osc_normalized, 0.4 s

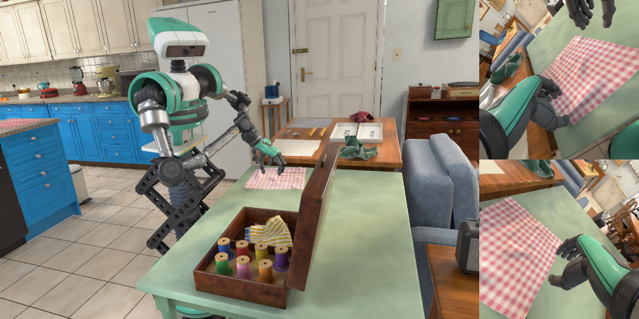R 435 -48 76, -3 0 -100, 97 24 -3, 48, tips 15 16 125, 21 78 125, 4 79 125, -13 79 121, -28 81 109. L 341 135 45, -1 1 -100, -99 12 1, 47, tips 15 -16 124, 21 -78 125, 4 -78 125, -13 -78 122, -28 -81 109. Base. Camera 812 -1269 564, -37 87 -32, 93 36 -9

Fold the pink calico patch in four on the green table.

[0.012, 0.012, -0.092, -0.002, -0.019, -0.034, 0.00, 0.000, 0.000, 0.000, 0.000, 0.000, 0.000, 0.000, 0.000, 0.000, 0.000, 0.000, 0.000, 0.000, 0.000, 0.000, 0.246, 0.086, 0.061, -0.001, 0.002, 0.087, 0.00, 0.000, 0.000, 0.000, 0.000, 0.000, 0.000, 0.000, 0.000, 0.000, 0.000, 0.000, 0.000, 0.000, 0.000, 0.000, 0.000, 0.000, 0.000]
